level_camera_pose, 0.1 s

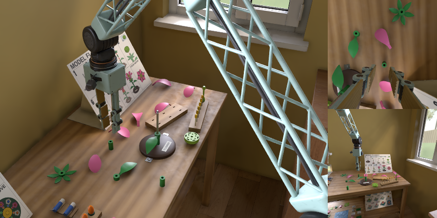R -184 823 1099, 2 100 -1, -80 2 60, 40. Base. Camera 943, 1 57 82, 100 -1 0
R454706525502600499420502560040 B500500500

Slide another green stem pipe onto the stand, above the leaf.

R453714525500600500421500561040
